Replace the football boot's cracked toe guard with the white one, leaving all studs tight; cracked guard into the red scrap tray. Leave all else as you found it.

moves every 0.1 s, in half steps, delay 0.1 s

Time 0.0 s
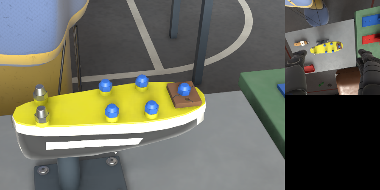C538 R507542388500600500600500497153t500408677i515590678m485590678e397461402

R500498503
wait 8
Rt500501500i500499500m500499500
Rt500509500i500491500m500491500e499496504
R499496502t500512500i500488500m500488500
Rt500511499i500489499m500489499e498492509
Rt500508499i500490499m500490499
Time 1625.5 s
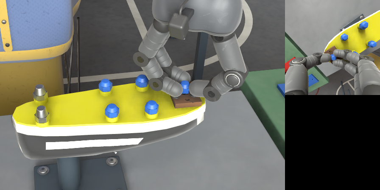C538 R521597381500600500410500543004t500485658i515511660m485511660e416464396

Rt500496500i500503500m500502500
Rt500496500i500504500m500503500
Rt500495500i500505500m500505500
Ri500507500m500510500
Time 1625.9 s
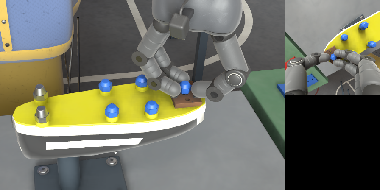C538 R521597381500600500409500542011t500480659i515514660m485513661e416464396

Rt500498500
Rm500505499
Rm500501499
Rm500499500
Rm500499500
R500498503500504500500
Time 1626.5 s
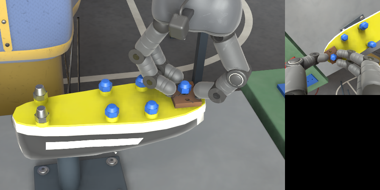C538 R521597381500600500409500542021t500477658i515521660m485521660e416464396

R500498503500506500500t500505500i500496500m500496500
Ri500495500m500495500
Ri500495500m500495500
Rt500503500i500495500m500495500
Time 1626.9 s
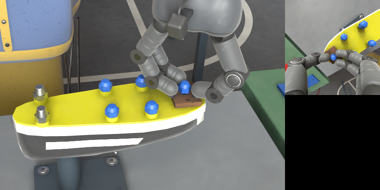C538 R521597381500600500411500545013t500482658i515517660m485517660e416464396

Rt500503500i500495500m500495500
Rt500503500i500495500m500495500
Rt500504500i500495500m500495500
Rt500499500i500500499m500495500
Rt500500499i500499499m500499499
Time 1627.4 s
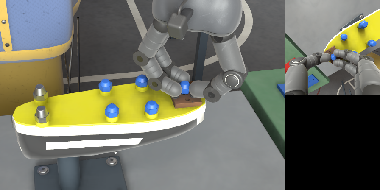C538 R521597381500600500411500545005t500484659i515512661m485511661e416464396

R499498502500498500500t500502498i500498498m500498498
R499498502500496500500t500505497i500496498
Rt500503499i500498499
Rt500501500i500500501m500499500
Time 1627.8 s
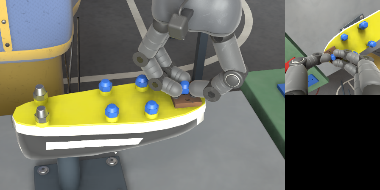C538 R521597381500600500410500543004t500485658i515511660m485511660e416464396

Rt500498500i500502500m500501500
Rt500497500i500503500m500503500
R500498503498498499500t500496500i500504500m500504500
Rt500495500i500505500m500505500
R499498502500500500500i500507500m500509500
Rm500506500
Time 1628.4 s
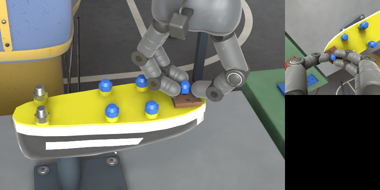C538 R521597381501600500409501542013t500480659i515515660m485515660e416463396

hold
R500498503
hold
hold
R500498503500502500500
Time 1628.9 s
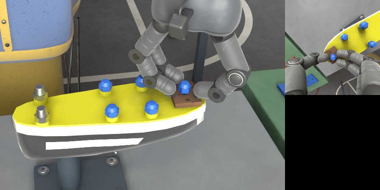C538 R521597381500600500410500543021t500478658i515521660m485521660e416464396

R502498501500504500500t500505500i500496500m500495500
R500498500500504500500t500506500i500495500
Ri500495500m500495500
Rt500504500i500495500m500495500
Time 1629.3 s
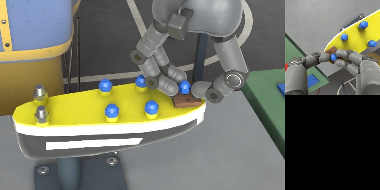C538 R521597380500600500411500545012t500482658i515517660m485517660e416464396

Rt500503500i500495500m500495500
R500498503t500503500i500495500m500494500
Rt500498500i500495500m500494499
Ri500499500m500494499
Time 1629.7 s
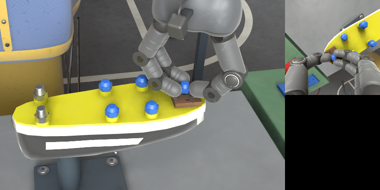C538 R521597381500600500411500545005t500485659i515512660m485512661e416464396

Rt500502499i500499499m500498498
R502498501499498502500t500505498i500499498m500498498
R502498501499496502500t500506497i500497498m500497497
R500498503500496500500t500503498i500498499m500497498
Rt500499500i500499500m500499500
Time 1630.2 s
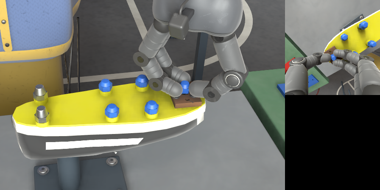C538 R521597381500600500410500543004t500485658i515511660m485512661e417464397

Rt500498501i500501501m500501501
Rt500497500i500502500m500502500
Rt500496500i500504500m500504500
Rt500495500i500505500m500505500
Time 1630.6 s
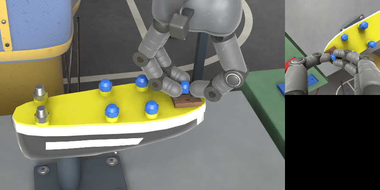C538 R521597381500600500410500543007t500483659i515512660m485512661e417464396

Rt500495500i500509500m500509500
Rt500497500i500506500m500506499
Rt500499500
hold
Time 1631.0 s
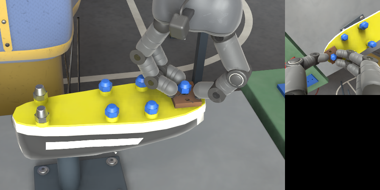C538 R521597381500600500410500543021t500478658i515521660m485520660e417464396

hold
R499498502500502500500
R499498502500504500500t500506500i500496500m500496500
R499498502500504500500i500495500m500495500
Rt500506500i500495500
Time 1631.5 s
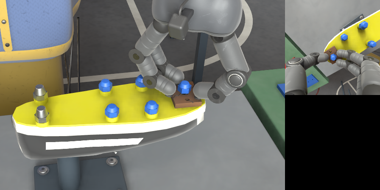C538 R521597381500600500410500544019t500479659i515520660m485520660e416464396

Rt500504500i500495500m500495500
Rt500499500i500495500m500495500
R500498503t500497500i500495500m500495500
Ri500495500m500495500
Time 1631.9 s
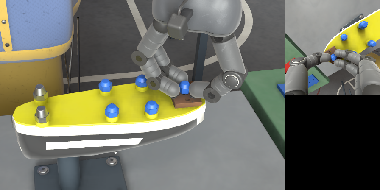C538 R521597381500600500411500545008t500484659i515514660m485514660e416464396

Ri500495500m500495500
Ri500500499m500495500
R502498501500498500500t500503499i500499499m500499499
R502498501500496500500t500505498i500498498m500498498
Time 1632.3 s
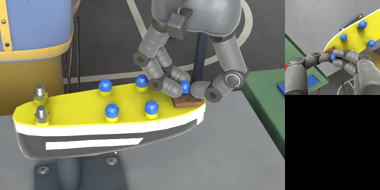C538 R520597381500600500411500545007t500481659i515510661m485510661e416464396

Rt500505498i500497498m500498497
Rt500501499i500500499m500500499
Rt500497500i500506500m500506500
Rt500494501i500509500m500509500
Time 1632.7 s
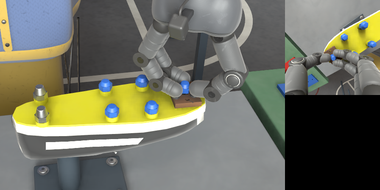C538 R521597381500600500410500543005t500484658i515511660m485512660e416464396

Ri500509500m500509500
hold
Rm500502500
R499498502498498499500
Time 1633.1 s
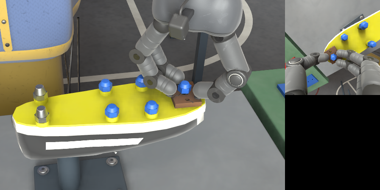C538 R521597381500600500410500543020t500478659i515521660m485521660e417464396

hold
R500498503500500500500
hold
hold
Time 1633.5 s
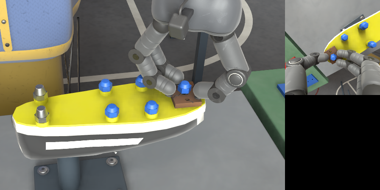C538 R521597381500600500410500543021t500478659i515521660m485521660e416464396

R499498502500502500500
R499498502500504500500t500505500i500496500m500496500
Rt500506500i500495500m500495500
Ri500495500m500495500
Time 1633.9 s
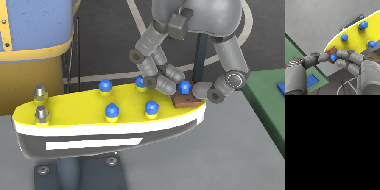C538 R521597381500600500410500544016t500480659i515519660m485519660e416464396

Rt500504500i500495500m500495500
Rt500503500i500495500m500495500
Rt500498500i500495500m500495500
Ri500495500m500495500
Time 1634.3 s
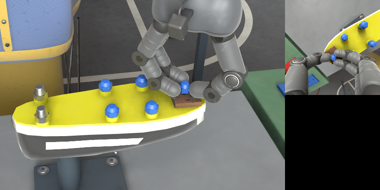C538 R521597381500600500410500544007t500483659i515512660m485513661e416464396

Ri500495500m500494499
Rt500501499i500500499m500499499
R502498501500498500500t500504498i500499498m500498498
Rt500505498i500498498m500497498
R502498501500498500500m500497498
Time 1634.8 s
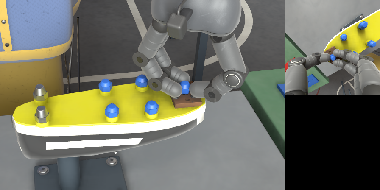C538 R521597381500600500410500543005t500484658i515511660m485511660e416464396

Rt500499500i500499500m500499500
Rt500497500i500501500m500501500
Rt500496500i500502500m500502500
Rt500495500i500504500m500504500
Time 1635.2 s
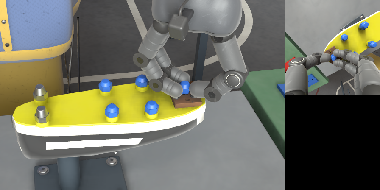C538 R521597381500600500410500543006t500483658i515511660m485512661e416464396

Rt500495500i500505500m500505500
Ri500509500m500509499
Rt500499500i500507500
Ri500504500m500504500
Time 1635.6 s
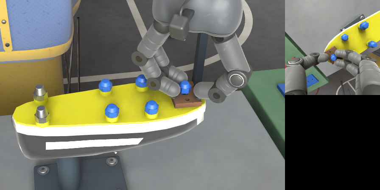C538 R521597380500600500410500543019t500478658i515518660m485519660e416464396

Rm500500501
Rm500499500
Rm500499500
R498498503
R498496503500504500500t500504500i500496500m500496500
Rt500505500i500495500m500495500
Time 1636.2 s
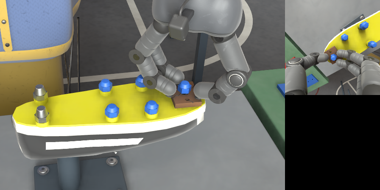C538 R520597381500600500410500543020t500478658i515521660m485521660e416464396

Rm500495500
Rt500503500i500495500m500495500
Rt500503500i500495500m500495500
Rt500503500i500495500m500495500
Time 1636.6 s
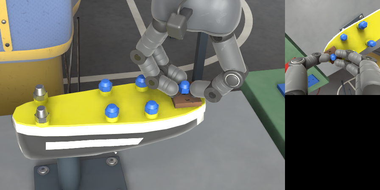C538 R520597381500600500410500545009t500483658i515515660m485515660e416464396

Rt500498500i500495500m500495500
Ri500495500m500495500
Rt500501500i500500499m500499499
R500500503500498500500t500504499i500499499m500499498
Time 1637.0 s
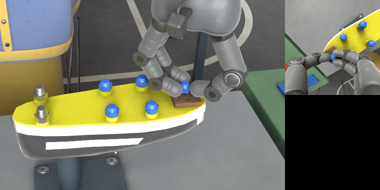C538 R520597381500600500410500545006t500482658i515510660m485511661e416464396

R502500501t500506498i500498498m500497497
R502498501499496502500t500504498m500497498
Rt500500499i500499500m500499500
Rt500497501i500501501m500501501
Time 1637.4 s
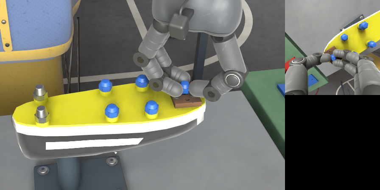C538 R521597381500600500409500542004t500485658i515511660m485511660e417464396

R499498502t500496500i500502500m500502500
Rt500495500i500504500m500504500
Rt500495500i500505500m500505500
Ri500508500m500510500
Rt500499500m500508500
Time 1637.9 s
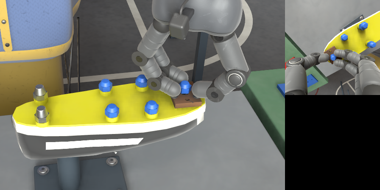C538 R520597381500600500409500542013t500479658i515514660m485515660e417464396

Rm500504500
hold
Rm500499500
hold
R500498503500502500500
R500498503500506500500t500504500i500496500m500496500
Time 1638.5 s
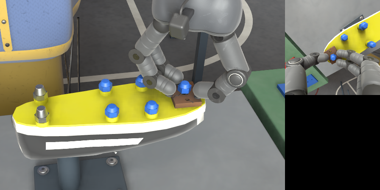C538 R520597381500600500409500542020t500478658i515520660m485521660e417464396

Rt500505500i500495500m500495500
Ri500495500m500495500
Rt500503500i500495500m500495500
Rt500503500i500495500m500495500
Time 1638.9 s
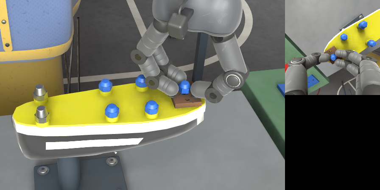C538 R521597381500600500411500545012t500482658i515516660m485517660e417464396

Rt500503500i500495500m500495500
Rt500499500i500495500m500495500
Rt500498500i500500499m500494500
Rt500501499i500499499m500499499
R500498503498498499500t500504498i500498498m500499498
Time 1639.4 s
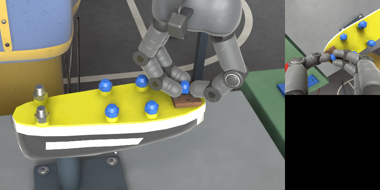C538 R520597381500600500411500545006t500483659i515511660m485510661e417464396

R502498501500496500500t500505498i500497499m500498498
R500498503500496500500t500503499i500498499m500499499
Rt500499500i500499500m500499500
Rt500498500i500501500m500501500
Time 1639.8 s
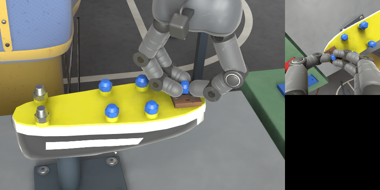C538 R521597381500600500410500543005t500484658i515511660m485511660e417464396

Rt500497500i500503500m500502500
Rt500496500i500504500m500504500
Rt500495500i500505500m500505500
Ri500508500m500509500
Ri500506500m500507500
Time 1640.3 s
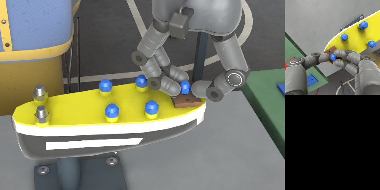C538 R521597381500600500410500543014t500479658i515516660m485515660e417464396

Rm500504500
hold
hold
R500498500500502500500
R500498500500504500500t500505500i500496500m500495499
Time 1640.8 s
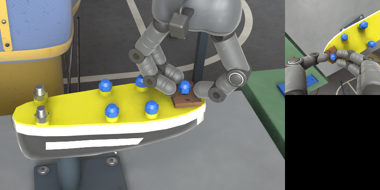C538 R521597381500600500410500543021t500477658i515521660m485521660e417464396

R500498500500504500500t500506500i500495500
Ri500495500m500495500
Rt500504500i500495500m500495500
Ri500495500m500495500
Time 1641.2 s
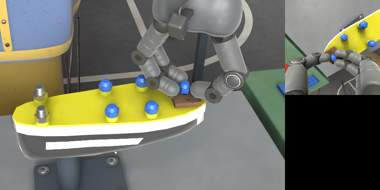C538 R521597380500600500411500545010t500483658i515516660m485516660e417464396

Rt500503500i500495500m500495500
Rt500498500i500495500m500495500
Ri500499500m500494500
Rt500499500m500497499
R502498501500498500500t500503499i500499499
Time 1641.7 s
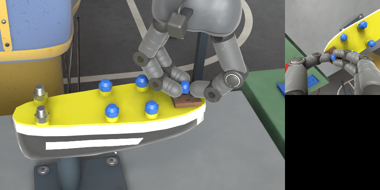C538 R520597381500600500411500545006t500483658i515511660m485511661e417464396

R502498501500496500500t500505498i500497498m500497497
Rt500505498i500496498
R499498502500498500500t500502499i500500499m500499498
Rt500496500i500506500m500505499e502498504
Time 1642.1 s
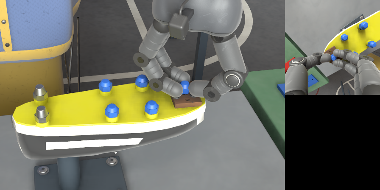C538 R521597381500600500410500543004t500485658i515510660m485512660e417464396

Rt500493501i500510501m500508500
Ri500509500m500508500
Rm500506500
Ri500502500m500503500
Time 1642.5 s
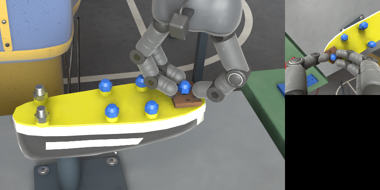C538 R520597381500600500410500543018t500479659i515519660m485519660e417463397

Rm500501500
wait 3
R502498501500502500500
R503498502500504500500t500505500i500496500m500496500
R500498503500504500500t500506500i500495500m500495500
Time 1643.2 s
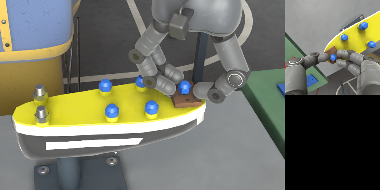C538 R521597380500600500410500543021t500478659i515521660m485521660e417463397

Ri500495500
Rt500504500i500495500m500495500
R500498503t500503500i500495500m500495500
Rt500503500i500495500m500495500
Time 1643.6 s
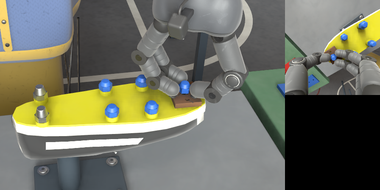C538 R521597380500600500411500545009t500484659i515515660m485516660e417464397

Rt500498499i500495500m500495500
Ri500500499m500495500
Ri500501499m500494499
R502500501500498500500t500502499i500498499m500499499
R502498501500496500500t500505499i500496499m500498498
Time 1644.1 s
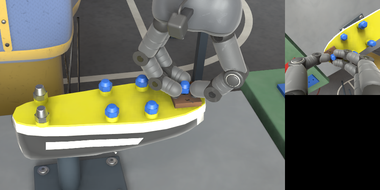C538 R521597381500600500411500545006t500483658i515512660m485511661e417464397

Rt500505499m500498498
Rt500501499i500499499m500500499
Rt500496500i500505500m500506500
Rt500493501i500509500m500509500
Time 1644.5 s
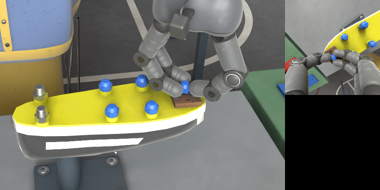C538 R521597381500600500410500543006t500484658i515513660m485513660e417464397

Rt500494501i500509500m500509500
Rt500496500i500506500
Ri500502500m500502500
hold
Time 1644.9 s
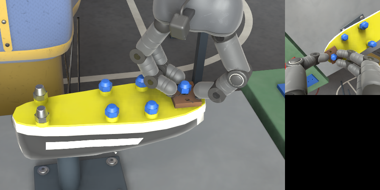C538 R521597381500600500410500543021t500478658i515521660m485521660e417464397

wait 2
R499500502498502499500
R498500503498506499500t500505500i500496500m500496500
R498498503500506500500t500506500i500495500m500495500
Ri500495500m500495500
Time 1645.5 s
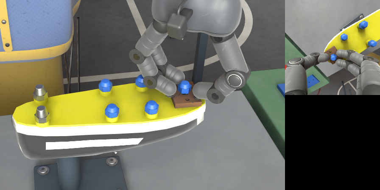C538 R520597381500600500411501545017t500480658i515519660m485519660e416464396

Rt500503500i500495500m500495500
Rt500503500i500495500m500495500
Rt500498500i500495500m500495500
Ri500495500m500495500
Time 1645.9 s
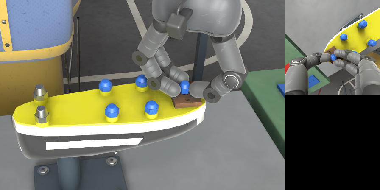C538 R521597381500600500411500546007t500484659i515513660m485513660e416464396

Ri500498500m500494500
R502498501500498500500t500501500m500499499
R502498501500496500500t500503499i500499498m500499498
R502500501500496500500t500505498i500497498m500498497
R502498501500496500500t500505498m500496498
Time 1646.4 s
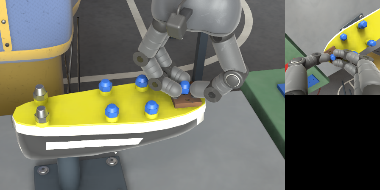C538 R520597381500600500411500545006t500483658i515511660m485511660e416464396

R499498502t500502499i500500499m500500499
R499498502500498500500t500497500i500505500m500505500
Rt500494501i500509500m500509500
Rt500494501i500509501m500509501
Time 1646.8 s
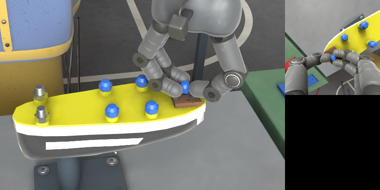C538 R521597381500600500410500543008t500483658i515513660m485513660e416464396

Rm500506500
hold
Ri500501500m500501500
hold
